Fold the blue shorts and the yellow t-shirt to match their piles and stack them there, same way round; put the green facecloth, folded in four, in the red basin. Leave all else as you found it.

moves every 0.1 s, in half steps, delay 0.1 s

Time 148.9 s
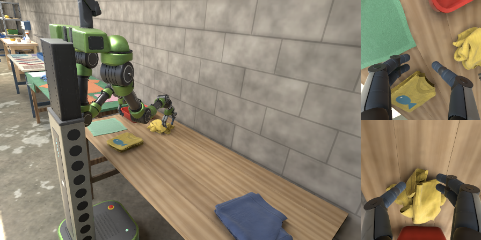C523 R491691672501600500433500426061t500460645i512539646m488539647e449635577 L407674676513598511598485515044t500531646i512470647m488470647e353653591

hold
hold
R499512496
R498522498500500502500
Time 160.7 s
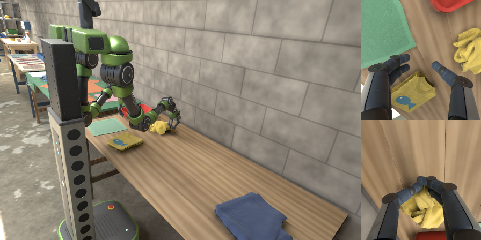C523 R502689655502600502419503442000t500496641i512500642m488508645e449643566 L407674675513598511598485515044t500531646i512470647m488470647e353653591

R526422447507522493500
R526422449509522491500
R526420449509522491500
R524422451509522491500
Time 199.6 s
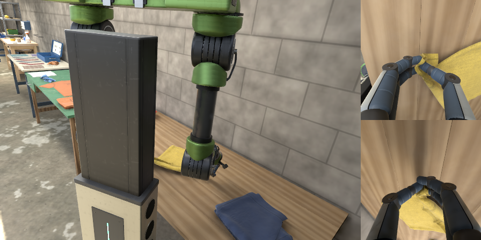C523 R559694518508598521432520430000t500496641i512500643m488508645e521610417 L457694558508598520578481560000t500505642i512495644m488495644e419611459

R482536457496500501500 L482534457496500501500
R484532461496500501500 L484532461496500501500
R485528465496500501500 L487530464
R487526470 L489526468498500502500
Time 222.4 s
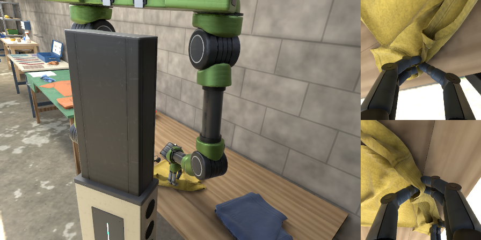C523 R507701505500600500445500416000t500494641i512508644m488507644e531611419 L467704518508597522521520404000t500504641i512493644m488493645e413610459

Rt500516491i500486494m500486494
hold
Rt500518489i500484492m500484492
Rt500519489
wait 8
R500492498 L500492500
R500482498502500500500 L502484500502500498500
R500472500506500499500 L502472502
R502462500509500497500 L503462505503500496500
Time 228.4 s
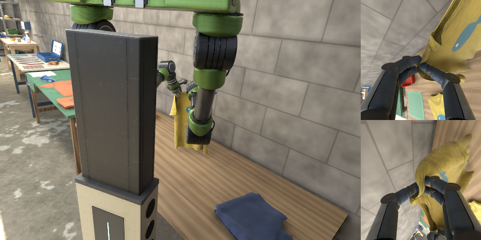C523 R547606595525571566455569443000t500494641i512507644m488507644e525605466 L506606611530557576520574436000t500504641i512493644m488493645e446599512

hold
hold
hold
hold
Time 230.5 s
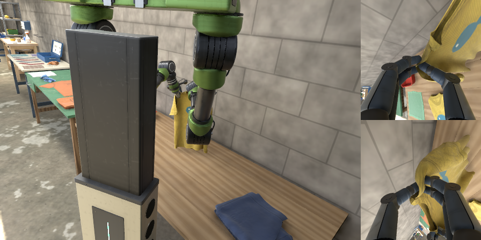C523 R547606595525571566455569443000t500494641i512507644m488507644e525605466 L506606611530557576520574436000t500504641i512493644m488493645e446599512

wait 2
R499502496498498498500 L499504494
R497508491497494493500 L498512490502502502500
R496516487496490489500 L495524483
R493522481494488487500 L491532478501504504500
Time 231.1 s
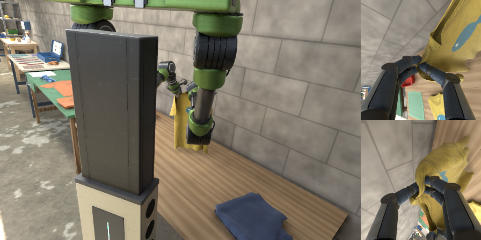C523 R547607595526571565457569442000t500494641i512507644m488507644e525605466 L506607611530557576520574436000t500504641i512493644m488493645e446599512

R492528476494484485500 L488542470501504506500
R488534470493482483500 L485546463501504508500
R486542461492482485500 L483554455499504508500
R481548453492484485500 L480558446499504508500
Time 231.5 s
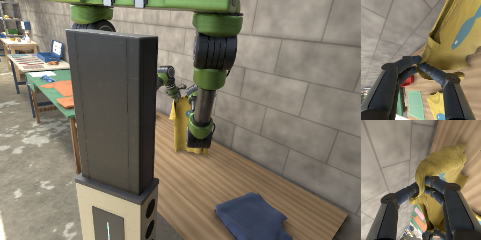C523 R546612592526572565468570436000t500494641i512507644m488507644e525606461 L504613606530558576516575436000t500504641i512493644m488493645e444602508

R475558439492486489500 L474564433497504508500
R471564427493488491500 L470564422496504510500
R467568416493490493500 L465564416495504509500
R465570410495492493500 L463566411495504507500
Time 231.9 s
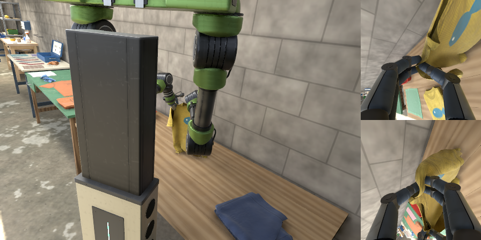C523 R542621583526573564477569431000t500494641i512507644m488507644e525609452 L501623597529560574511575435000t500504641i512493644m488493645e440606499

R464572407495492495500 L463568411495504507500
R464572407494494497500 L465570412495504507500
R465574410492494497500 L467570416495504507500
R465576414492494497500 L468574418493504507500
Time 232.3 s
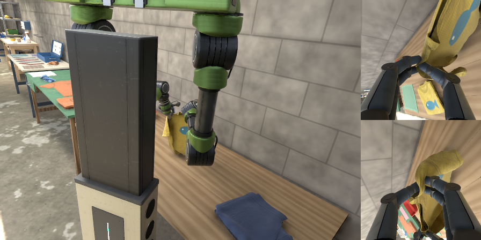C523 R537632569525574563481567428000t500494641i512507644m488507644e525611437 L495634583528564572507573432000t500504641i512493644m488493645e433610488

R467578416492492497500 L468574420493504507500
R466578418492492497500 L468576420493504507500
R466580418492494499500 L468578420493504507500
R468582418490494498500 L468580420491504507500
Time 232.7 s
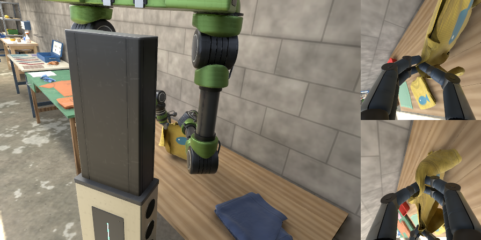C523 R532644556524576561485565425000t500494641i512507644m488507644e526611425 L491645571527567569503571430000t500504641i512493644m488493645e426611477

R468582418 L468580422491504507500
R470582420492496499500 L469580424491504509500
R470582422494498501500 L469580424491504509500
R470584422491500503500 L469582424489504508500
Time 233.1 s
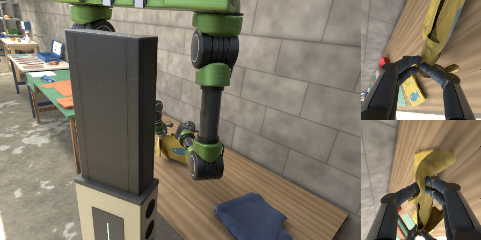C523 R527657544523578558488561422000t500494641i512507644m488507644e528610415 L486658559526571565499568426000t500504641i512493644m488493645e420611468

R470586422493500503500 L469582424489504508500
R469586424493500503500 L469584426489502508500
R469588424493500503500 L471584429489504508500
R471586427493500503500 L471586429489504508500
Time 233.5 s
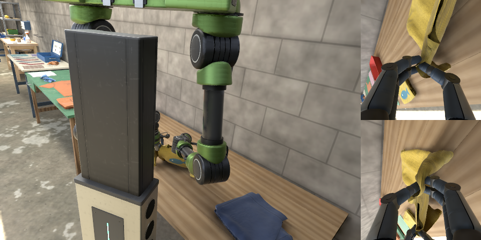C523 R522670533522580555487558420000t500494641i512507644m488507644e531609410 L481671548524576560495563423000t500504641i512493644m488492645e415611462

R471588427493500503500 L472586431489504508500
R473590429493500503500 L472588431489504508500
R472594433493500503500 L474592435489504508500
R474598435493502503500 L473594437489506508500
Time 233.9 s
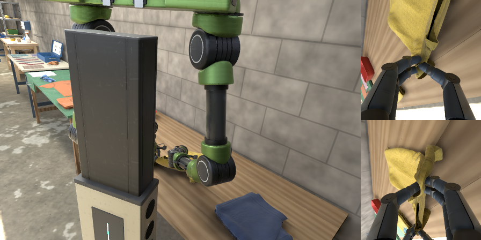C523 R518684522521583552486556418000t500494641i512507644m488507644e535608408 L477684538522581555490558419000t500504641i512493644m488492645e411610459

R475592439495502503500 L477590442489506506500
R479584442495504505500 L476580444491504505500
R478568444497504506500 L478566446
R480554444499506504500 L478552446
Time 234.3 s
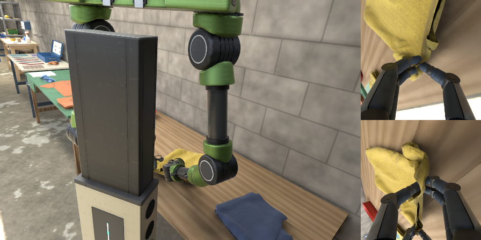C523 R514698512520584550483553417000t500494641i512507644m488507644e537609411 L474698529520584550486553417000t500504641i512493644m488492645e409610458

R480538448 L480538448
R481528453500506502500 L479528452
R484520459500504502500 L482518459
R487514468500504502500 L487512468
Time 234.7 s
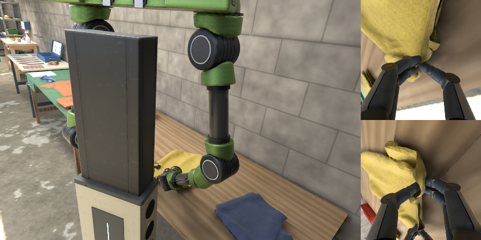C523 R511704505520585549480553418000t500494641i512507644m488507644e539609414 L471704521520584550486553416000t500504641i512493644m488492645e406609457

R491508478500502502500 L491506478
hold
hold
hold
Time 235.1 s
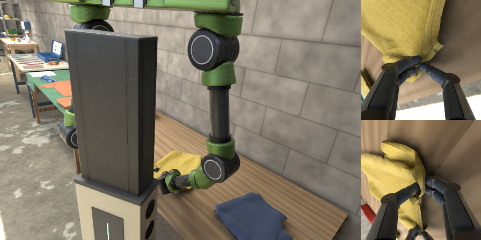C523 R510705501520585549479553418000t500494641i512507644m488507644e541609416 L470706518520584550486553416000t500504641i512493644m488492645e403608456

hold
hold
hold
R500500500 L500502500
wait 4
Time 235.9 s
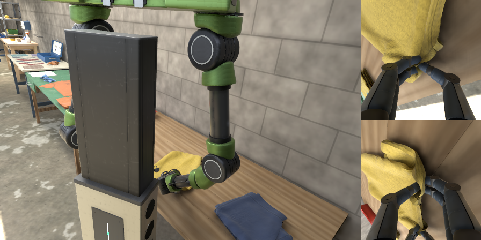C523 R510706501520585549479553418000t500494641i512507644m488507644e541609416 L470706518520585550486553416000t500504641i512493644m488492645e404608456

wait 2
R498500498t500518490i500485493m500485493 L498500498t500483491i500515493m500516492
R496500497t500508496i500493497m500493497 Lt500492496i500508497m500508496
R495498495t500492502i500507501m500507501 L497498495500502502500t500510503i500493501m500494501
R495496493t500488504i500509503m500510503 L497496493t500513504i500492502m500492502
R495494491498500502500t500478504i500519503m500520503 L495494493498502502500t500523504i500482502m500482501
R496494489t500489503i500509502m500509502 L495492493t500510503i500492502m500492502
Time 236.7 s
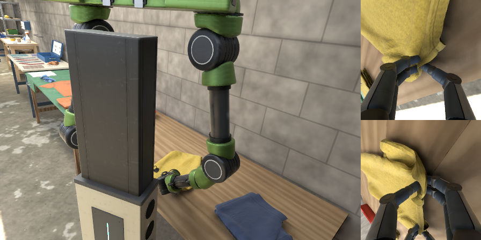C523 R509706501520585549479553418005t500489643i512511645m488511645e541609416 L469706517520585549485552416004t500510643i512489645m488489645e403608455

R498492490t500490500i500511500m500510500 L495492493496500501500t500511501i500489501m500489501
R500490490496500501500t500496500i500505500 L493492493t500508500i500494500m500494500
R502488490496500501500 L493488493495500503500t500508500
R504486490493500503500 L491486495493500503500t500506500
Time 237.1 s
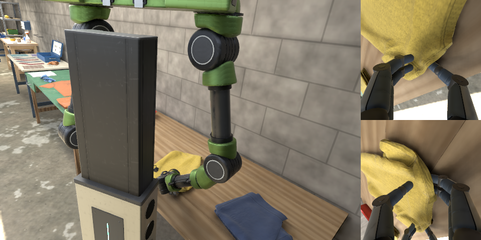C523 R509704499519586548478551417032t500474645i512524647m488524647e543609415 L469705516519586548485551415031t500524645i512476647m488476647e403608455

R508478489493500505500 L490480496491496503500t500503500
R512468486491502507500 L488472498488494502500t500499500
R517458482487504508500 L486464500484490501500
R519450483484506510500 L483460503480486501500
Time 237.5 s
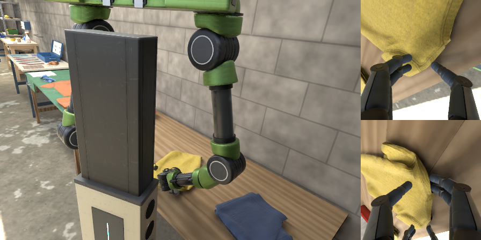C523 R510702498518587545477548415035t500473645i512526647m488526646e545607412 L467703516518587545485548414039t500530645i512474647m488474647e403608454

R519450485482508511500 L481460505478484501500t500499500
R518454489482508511500 L482466509478482501500t500499500
R515466496482510511500 L484476514480484501500
R514478502482510509500 L485484516482484501500
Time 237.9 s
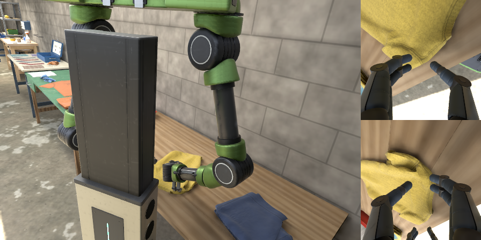C523 R513695495514592536471539412035t500473645i512526647m488526646e548605405 L464696516514592536492537407037t500528645i512474647m488474647e405608452

R517486511484510510500 L489492521484484501500
R521488519484510510500 L490496523484484501500
R528490527484510510500 L493498529484482501500
R535490536484510510500 L493498531486482502500
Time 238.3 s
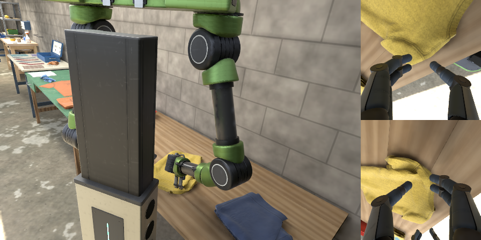C523 R515692496511596527465529411035t500473645i512526647m488526646e544604401 L462695519511595528500528404036t500527645i512474647m488474647e409609453

R544492543485512508500 L494498536486482502500
R549494548487512508500 L496498540488484500500
R556494555487512508500 L499498544488484500500
R561494562487512508500 L501498547488482500500
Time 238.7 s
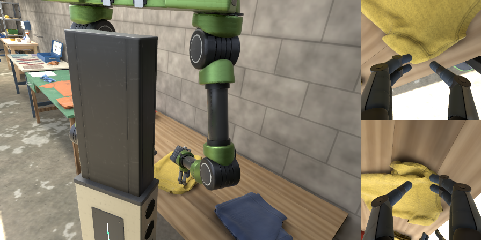C523 R521691502507598518459519411035t500473645i512526647m488526646e535606401 L461694524508597521508520402036t500527645i512474647m488474647e415610458

R564496569485514508500 L502498551488482502500
R566496569485514508500 L504498553490482502500
R557498562487512506500 L503498547492484501500
R547496550489510504500 L502498537494488501500
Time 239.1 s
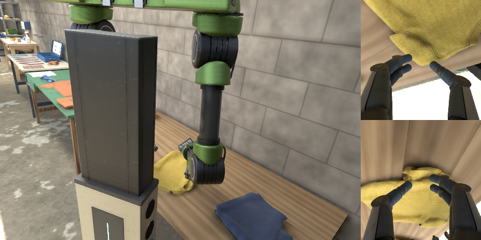C523 R529690510504599511453511413035t500473645i512526647m488526646e527609409 L461694530506599516516515402036t500527645i512474647m488474647e419611466

R530498531 L503498523496492499500
hold
R506498503
hold
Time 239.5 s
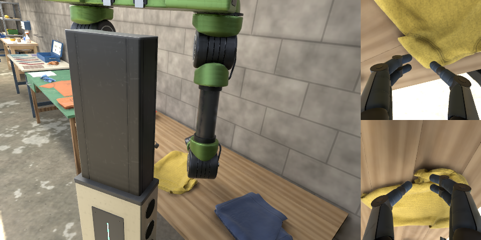C523 R536690518502600505448505415035t500473645i512526647m488526646e525611417 L462694536505599513523511403036t500527645i512474647m488474647e422611470

hold
hold
R503510507500498500500 L500508500500500502500
R508522513498496502500 L502516498498500502500
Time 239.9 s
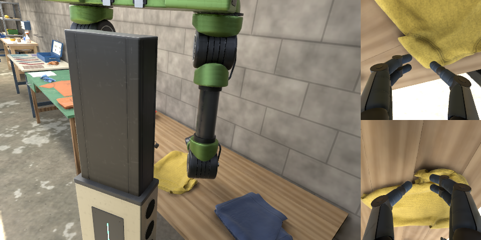C523 R536690518502600505448505415035t500473645i512526647m488526646e525611418 L462694536505599513523511403036t500527645i512474647m488474647e422611471

R511536518496496501500 L503524496
R513548520496496501500 L505530495496500501500
R512556516496496501500 L505536493495500503500
R508560511496496501500 L505536493495500503500
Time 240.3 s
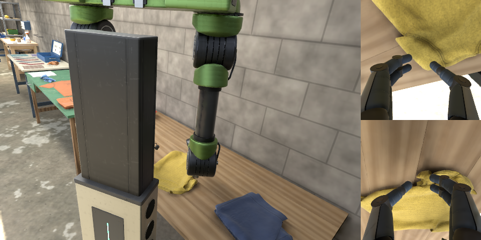C523 R538695521501600503449503414035t500473645i512526647m488526646e525611422 L463697536504599511523510403036t500527645i512474647m488474647e423611472

R505556505496498501500 L505534495495500503500
R502550502 L505528497
R500532500 L503518496
L501510496498498500500
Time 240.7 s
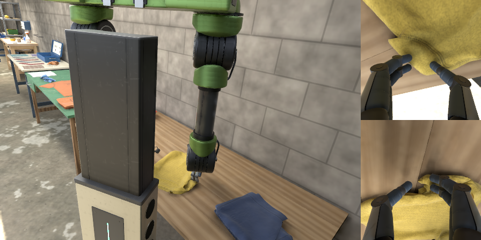C523 R539704522500600501451501413035t500473645i512526647m488526646e525611428 L463703536503600509523508403036t500527645i512474647m488474647e424611476

R498506498
hold
L500498498500500500500
hold
